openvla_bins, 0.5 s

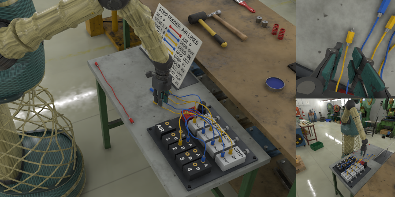R 61 4 1826, -2 72 69, 75 -45 48, 23. Base. Camera 2052, 0 -73 -69

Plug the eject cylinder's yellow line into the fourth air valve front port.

123 141 150 128 126 126 52 128 128 128
